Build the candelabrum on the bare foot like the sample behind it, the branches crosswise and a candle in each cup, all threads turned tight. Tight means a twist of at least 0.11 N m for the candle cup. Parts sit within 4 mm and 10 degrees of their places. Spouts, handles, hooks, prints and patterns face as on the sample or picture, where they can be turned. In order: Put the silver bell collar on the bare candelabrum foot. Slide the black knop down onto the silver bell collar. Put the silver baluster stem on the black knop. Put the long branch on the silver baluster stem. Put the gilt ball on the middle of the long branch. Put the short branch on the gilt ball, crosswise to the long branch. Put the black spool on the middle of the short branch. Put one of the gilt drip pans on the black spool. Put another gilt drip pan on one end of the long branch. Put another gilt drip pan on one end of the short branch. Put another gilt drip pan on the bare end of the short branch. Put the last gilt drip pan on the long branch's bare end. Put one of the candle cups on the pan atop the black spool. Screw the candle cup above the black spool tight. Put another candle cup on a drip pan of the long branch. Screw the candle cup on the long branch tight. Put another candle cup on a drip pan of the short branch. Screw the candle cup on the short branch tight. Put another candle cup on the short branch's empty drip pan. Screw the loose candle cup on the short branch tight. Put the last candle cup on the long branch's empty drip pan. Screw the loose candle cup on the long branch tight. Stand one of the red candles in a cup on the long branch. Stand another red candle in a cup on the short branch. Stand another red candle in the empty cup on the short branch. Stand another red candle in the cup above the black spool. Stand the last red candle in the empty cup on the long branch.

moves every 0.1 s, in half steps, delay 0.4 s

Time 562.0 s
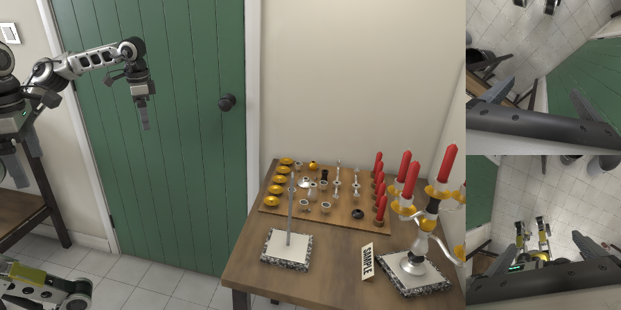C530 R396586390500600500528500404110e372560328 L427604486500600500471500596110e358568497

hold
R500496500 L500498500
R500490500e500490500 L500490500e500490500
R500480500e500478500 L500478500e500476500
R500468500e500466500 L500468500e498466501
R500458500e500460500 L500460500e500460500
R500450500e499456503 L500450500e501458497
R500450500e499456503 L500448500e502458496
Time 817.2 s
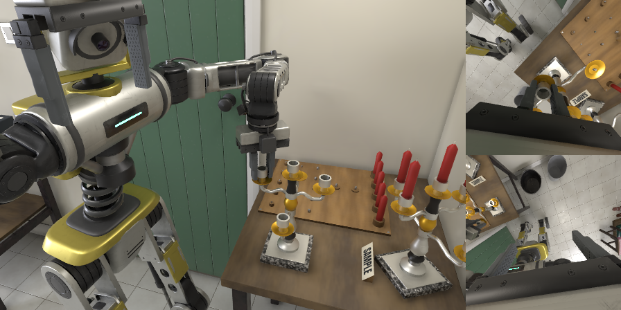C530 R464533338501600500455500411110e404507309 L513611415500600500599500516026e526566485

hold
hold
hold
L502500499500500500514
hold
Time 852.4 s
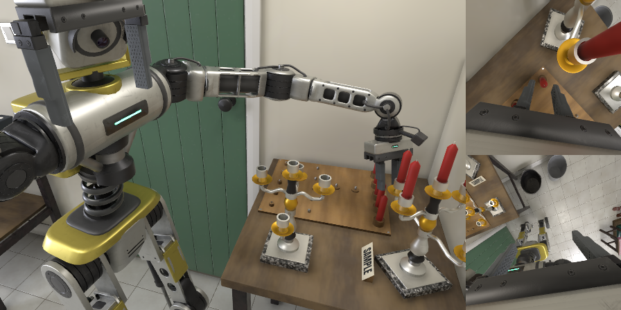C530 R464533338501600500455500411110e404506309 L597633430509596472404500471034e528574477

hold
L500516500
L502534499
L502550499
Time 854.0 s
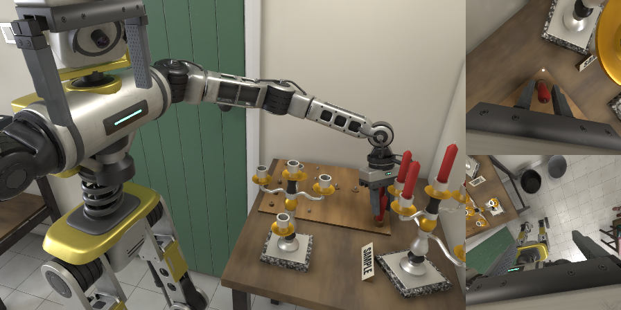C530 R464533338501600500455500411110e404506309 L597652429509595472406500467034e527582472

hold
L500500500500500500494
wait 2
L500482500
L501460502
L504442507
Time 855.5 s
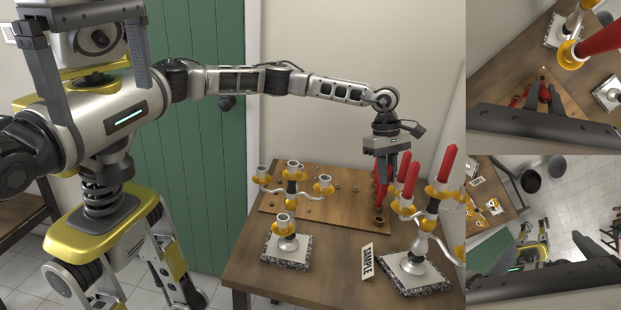C530 R464533338501600500454500411110e404506309 L596626432510596473406501467017e527572480

L416428448
L410440442
L407450437
L405460434e504478488
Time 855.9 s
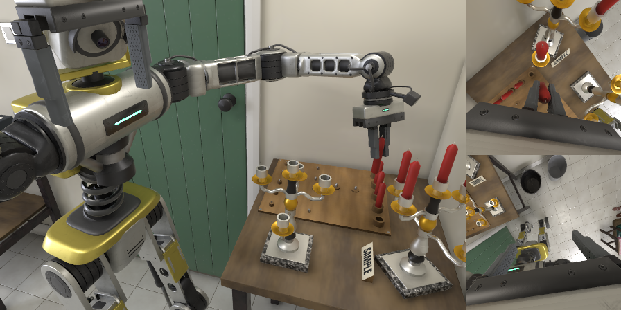C530 R464533338501600500455500411110e404506309 L584604426511596473406501467017e525563488

L401470432499500503500
L400480430
L400490430
L402504429
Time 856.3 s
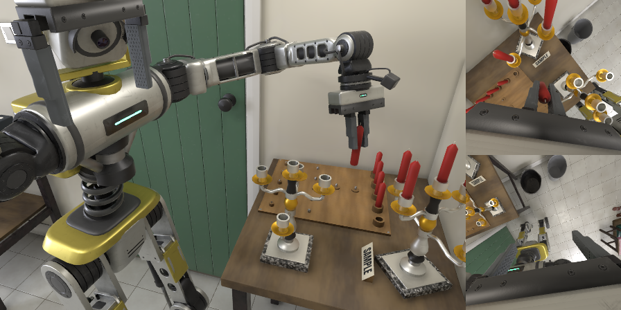C530 R464533338501600500455500411110e404506309 L562591412511596473406501467017e524558489

L403518431
L413534439
L429544450e513504459
L450544465
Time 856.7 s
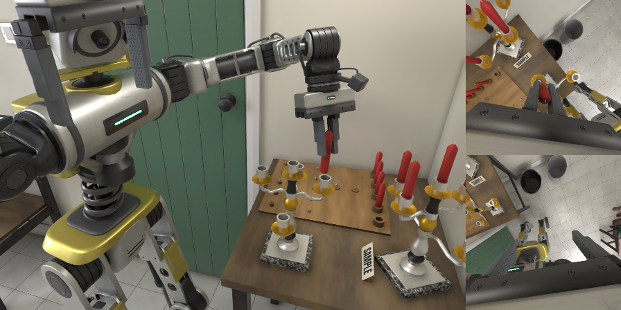C530 R464533338501600500455500411110e404506309 L543588399510596473406500467017e526555484

L470536478
L484526489
L492518495
L496510498
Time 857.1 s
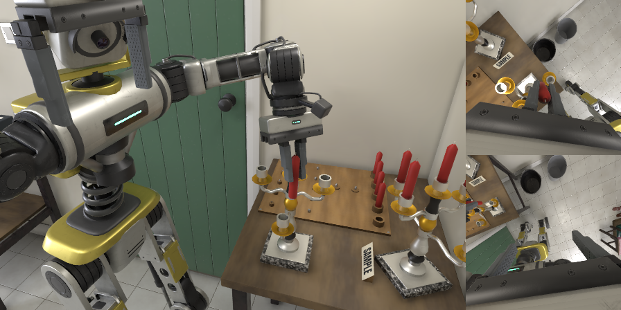C530 R464533338501600500455500411110e404506309 L526596387510596473406500467017e529555473

hold
hold
hold
hold
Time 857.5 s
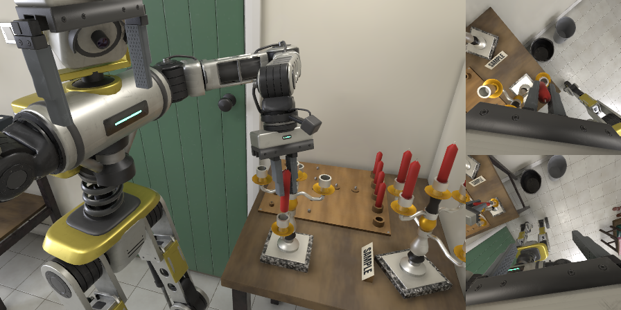C530 R464533338501600500455500411110e404506309 L523601385509596472406500467017e530557470

L499504491
L498510485
L497518488
L498522497
L498526501
L500528500
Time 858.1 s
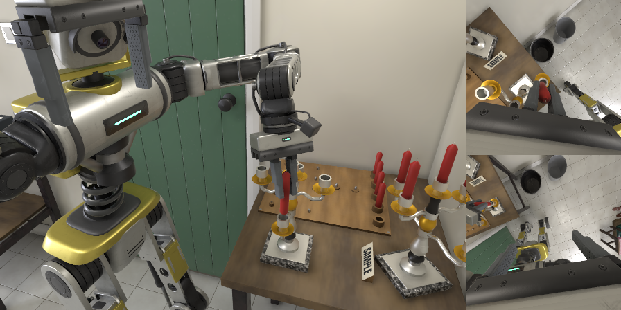C530 R464533338501600500455500411110e404506309 L522602383509596472406500467017e530558470

L500530500
L500530500500500500500
L500522500
hold
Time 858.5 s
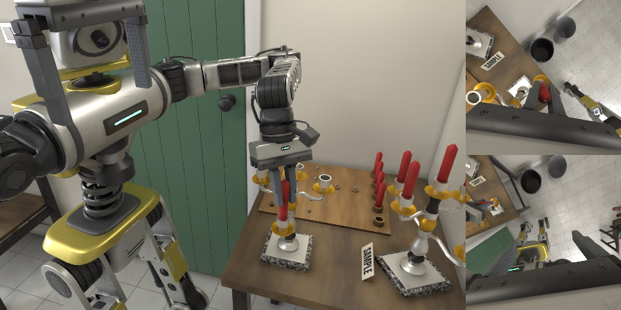C530 R464533338501600500455500411110e404506309 L522606383510596472406500467017e531559468

hold
L500508500
L500502500501500502518
L500500500
hold
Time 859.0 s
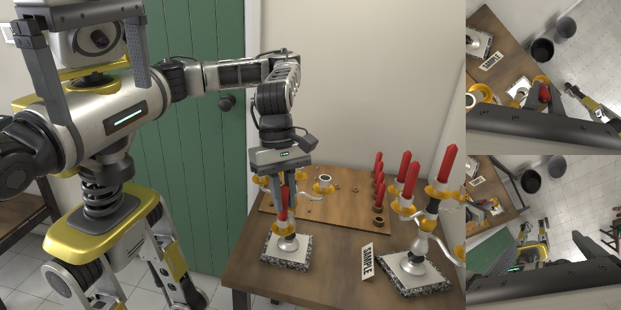C530 R463533338501600500455500411110e404506309 L522608383510595472406500467017e531561469

hold
L500496500
L499480506
L497458511
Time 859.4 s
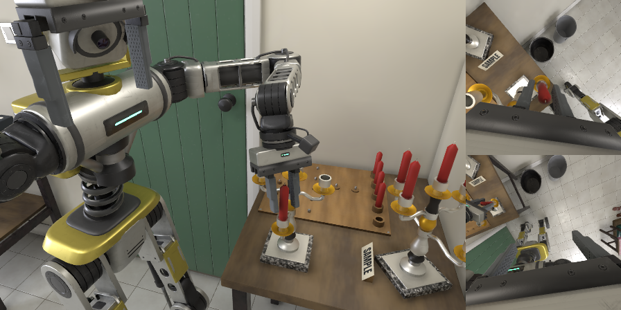C530 R464533338501600500454500411110e404506309 L522609383509596472406500467035e531561468

L496432521499498498500
L498414532496496498500
L508416544496496498500e485464544
L524430551497496499500e481470554
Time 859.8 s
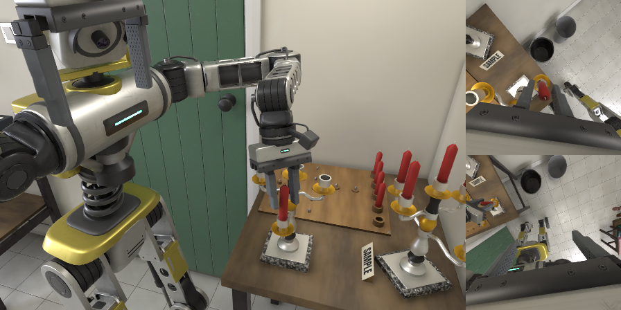C530 R464533338501600500455500411110e404506309 L522606383509596472406500467035e530560469

L542454556496496500500
L559480562494494499500
L576508566494492499500
L589530568493492497500
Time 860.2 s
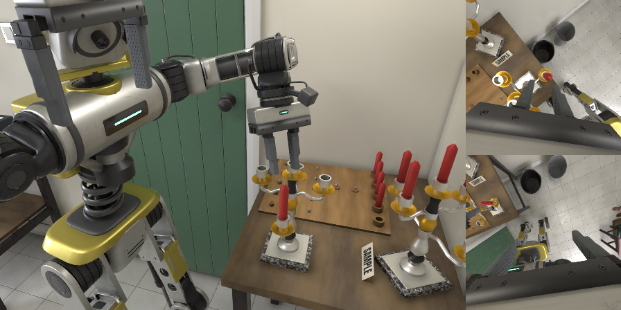C530 R464533338501600500455500411110e404506309 L523589391512595470406501465035e528554475

L592544565493492497500
L593552563495492496500
L592558558495492496500
L590562555492492495500
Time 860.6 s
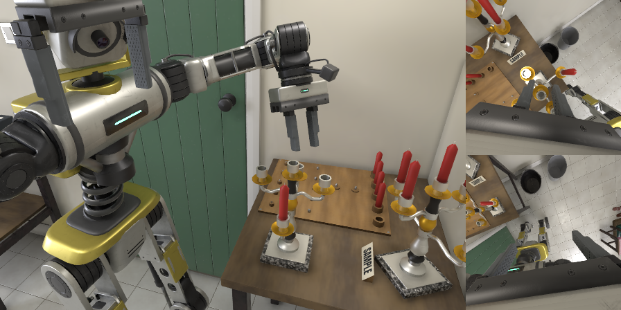C530 R464533338501600500455500411110e404506309 L537586404514593467408499460035e523555490

L592564554492492495500
L591564552492492495500
L591566552494492494500
L590566550494492494500
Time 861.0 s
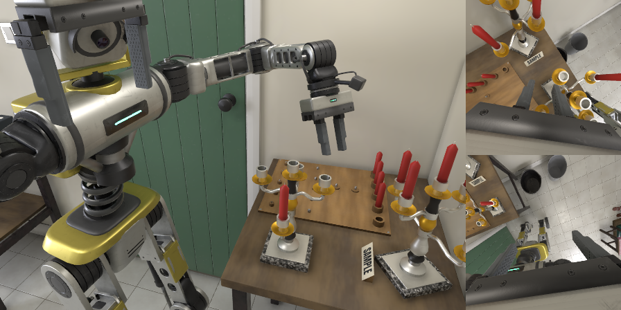C530 R464533338501600500455500411110e404506309 L557598417518591463411500455035e517561501

L589568549495492496500e510516486
L588568547493492497500e517518478
L584562545493492497500e518520472
L574558539495494496500
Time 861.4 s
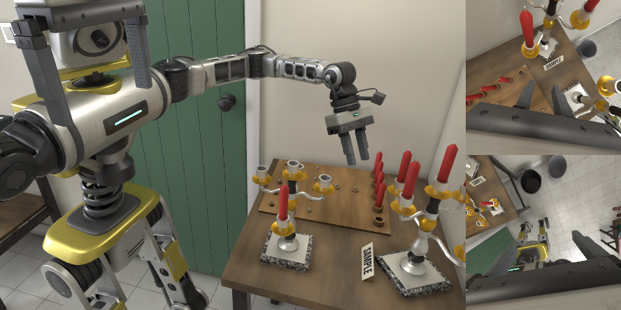C530 R464533338501600500455500411110e404506309 L576612429523589460413500450035e514566504

L556546529497496495500
L537534517498496497500
L522520510
L515512505
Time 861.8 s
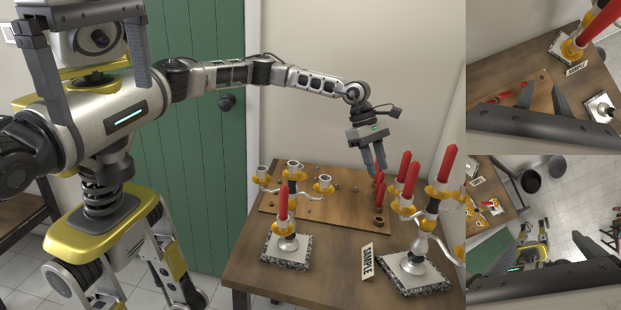C530 R464533338501600500455500411110e404506309 L595626439527586458416499445035e517570500

L507506503
hold
hold
hold
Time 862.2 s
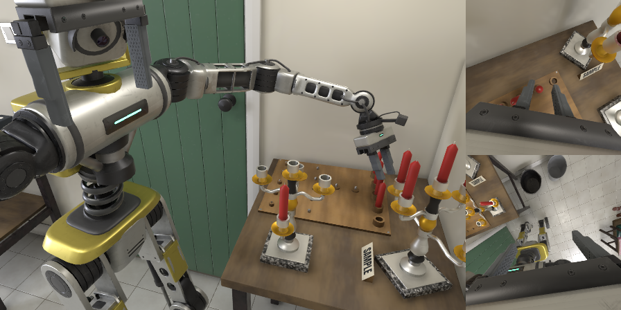C530 R464533338501600500455500411110e404506309 L602632444530585457417500444035e520574495

hold
L502516499
L503534501
L500552500
L500558500
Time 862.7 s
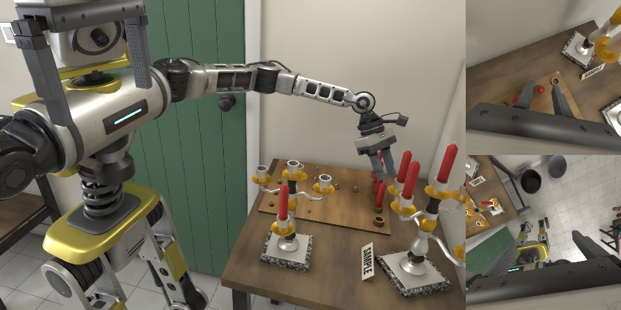C530 R464533338501600500455500411110e404506309 L602633444530585457417500444035e520574494

L500556500
L500548500
L500536500
L500522500
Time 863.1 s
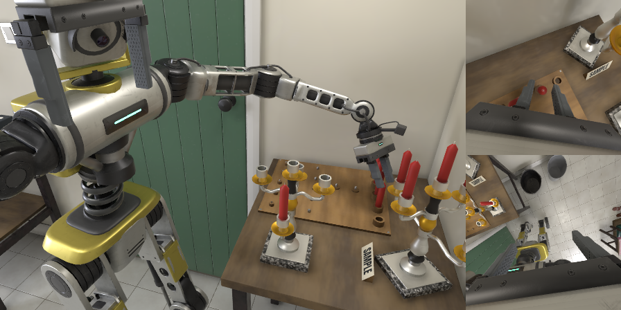C530 R464533338501600500455500411110e404506309 L603641444529585457417500444035e521577493

L500510500
hold
hold
L500500500500500500477
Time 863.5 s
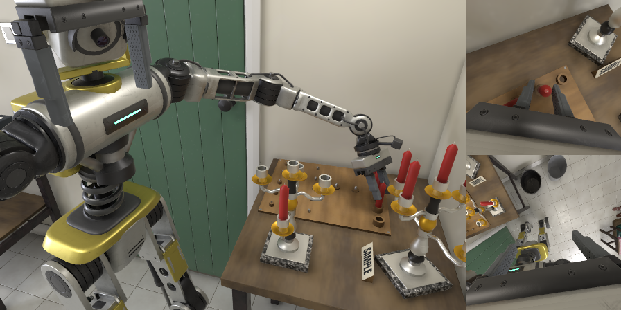C530 R464533338501600500455500411110e404506309 L603651444529585457417500444035e521582489

hold
hold
hold
hold
L500500500500500500494
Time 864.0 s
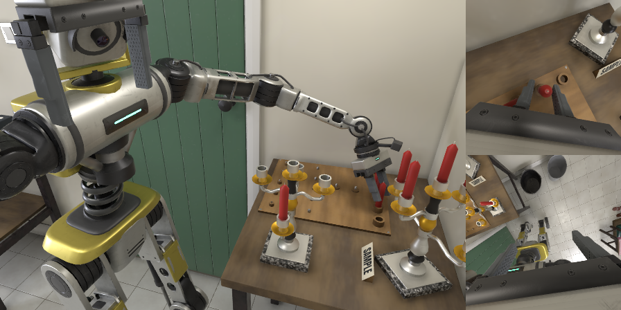C530 R464533338501600500455500411110e404506309 L603651444530585457417500444030e521582489

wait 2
L500482500
L499462498
L490452495
L475452487
L456440478
L439426470
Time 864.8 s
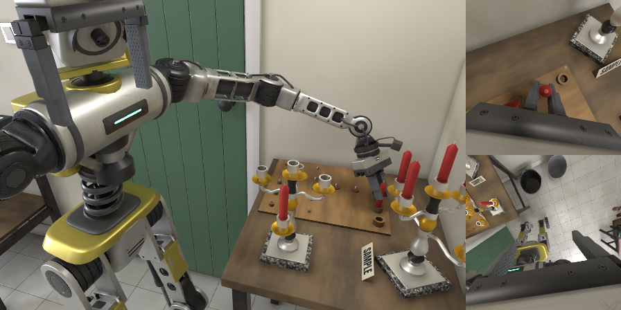C530 R464533338501600500455500411110e404506309 L603650444530585457417500444017e521582490

L429416461
L423414458
L422412457
L421412455
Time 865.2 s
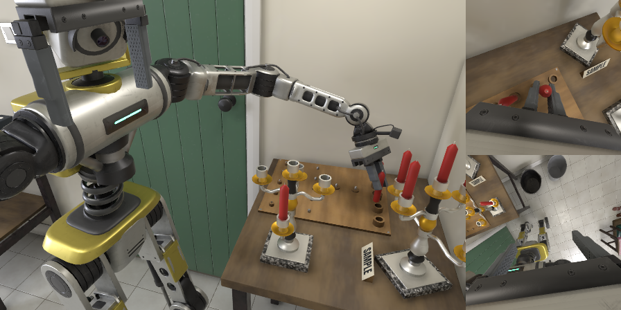C530 R464533338500600500455500411110e404506309 L596637440530585457418501443017e517574500

L420414453
L418416452
L419418449
Re500502500 L420422446e510476489
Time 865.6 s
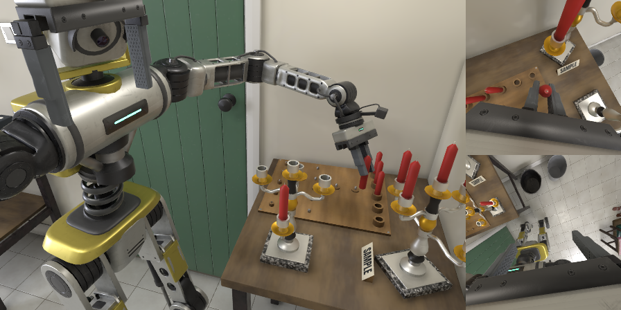C530 R464533338500600500455500411110e404506309 L582620433530585457418501443017e512569506

L421430441
L426442440
L442464449
L460482459
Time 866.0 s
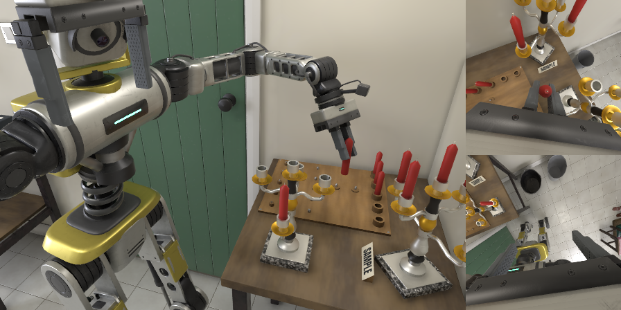C530 R464533338501600500455500411110e404506309 L564602423530585457418501443017e511565508

L477494470
L487500480
L494500490
hold
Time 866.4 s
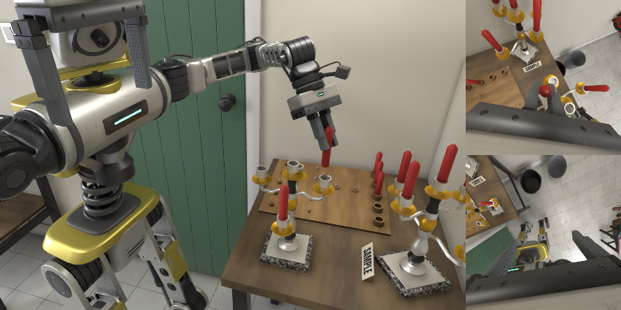C530 R464533338501600500455500411110e404506309 L549590411530585457418501443017e515561503

L500500500
hold
hold
L506502491
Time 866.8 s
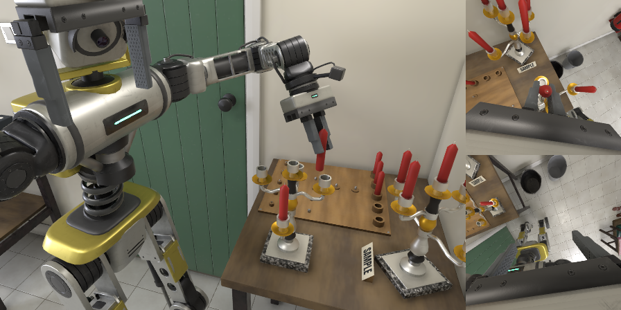C530 R464533338501600500455500411110e404506309 L545589406530585457417500444017e518560499

L512504481
L514506477
L513508483
L506514491
L501522497
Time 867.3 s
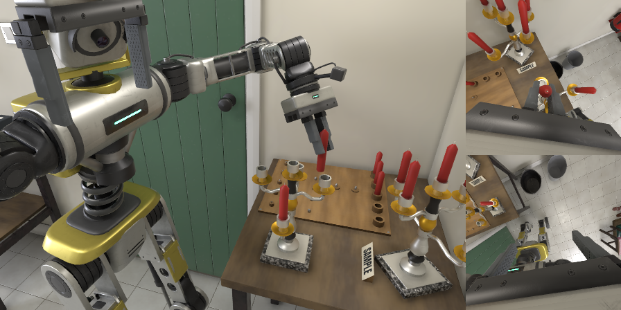C530 R464533338501600500455500411110e404506309 L546590405530585457417500444017e518560498

L500526500
L500526500
L501530502
L503530501
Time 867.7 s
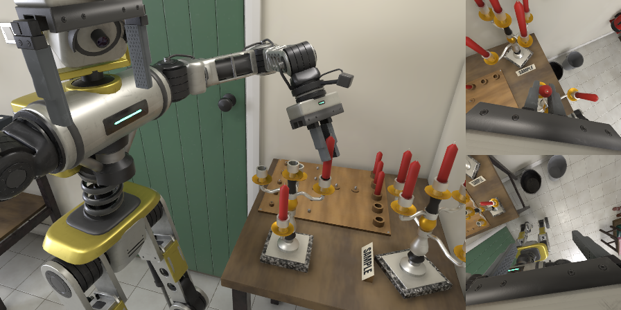C530 R464533338501600500455500411110e404506309 L548592402529585457417500444017e521561495

L502522499
hold
hold
L503508501
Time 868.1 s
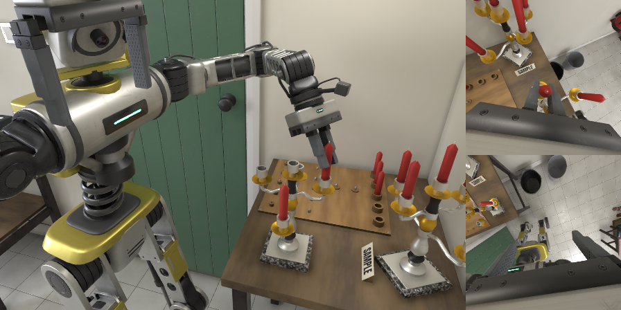C530 R463533338501600500455500411110e404506309 L548596402530585457417500444017e520562496

L503502501501500502518
L503500501
L500500500
hold
L498496501
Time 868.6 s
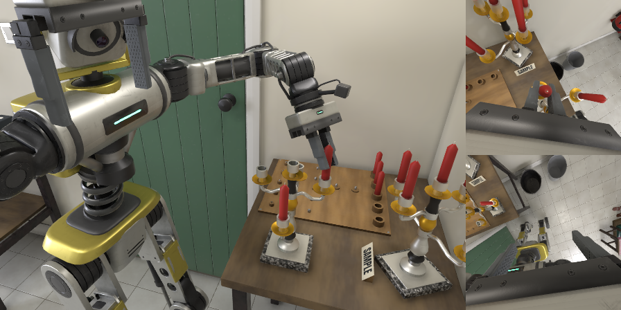C530 R463533338501600500455500411110e404506309 L548597402530585457417500444017e520563496

L495480510e494488509
L489462521e487478517
L483446534
L483442545
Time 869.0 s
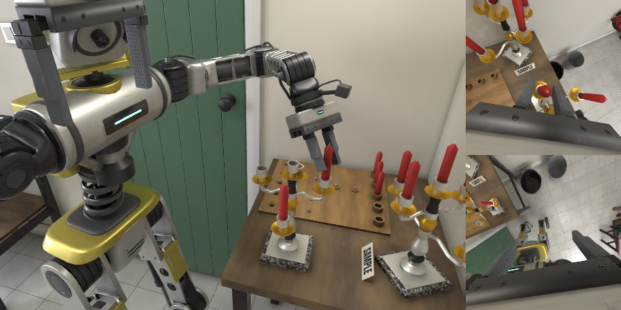C530 R464533338501600500455500411110e404506309 L548597402529585457417500444035e520563496

L499460552500498500500
L518488559500496500500
L544520567500494500500
L563546572500492500500
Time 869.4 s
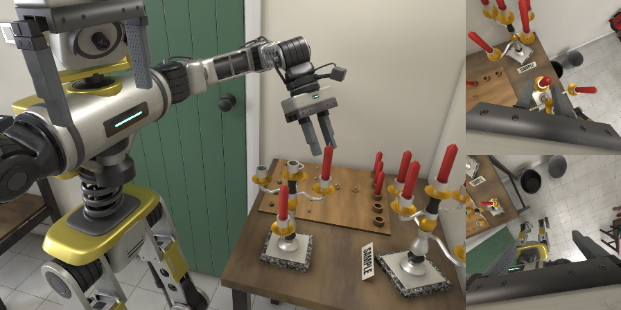C530 R464533338501600500454500411110e404507309 L545586409530585457417500444035e516559501

L576562573500490500500
L582570569500490500500
L588572566500488500500
L588574563500488500500
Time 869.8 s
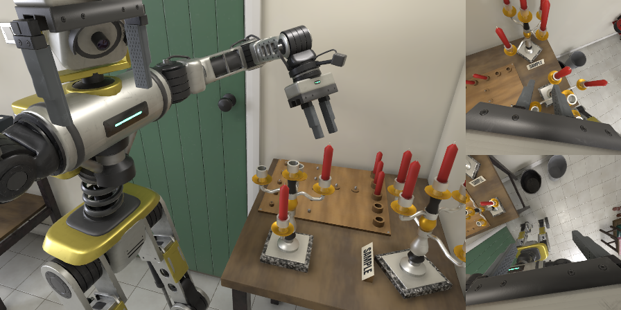C530 R464533338501600500455500411110e404507309 L551587421531585458419500441035e511560508

L589572560500488500500
L592570558500488500500e518508484
L594568557502490499500e524506478
L593568555502490499500e531512469
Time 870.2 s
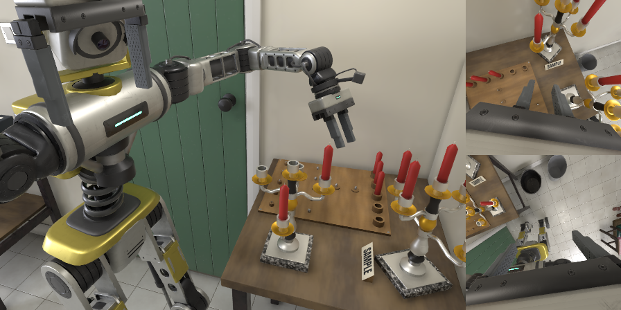C530 R464533338501600500455500411110e404507309 L569602435534585460424500435035e505564513

L590568550499490498500
L585564546499490498500
L566552535
L544538522500496500500
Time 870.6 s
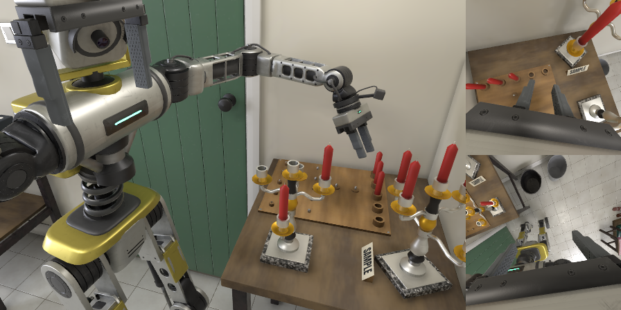C530 R464533338501600500455500411110e404506309 L589618448537586463430500429035e508566510

L528524511500496500500
L518514506
L508506502
L503502501
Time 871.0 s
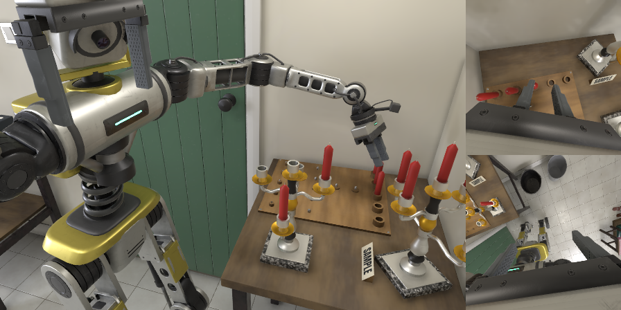C530 R464533338501600500455500411110e404506309 L605631458539585465434499425035e517572500

hold
hold
hold
L500516500
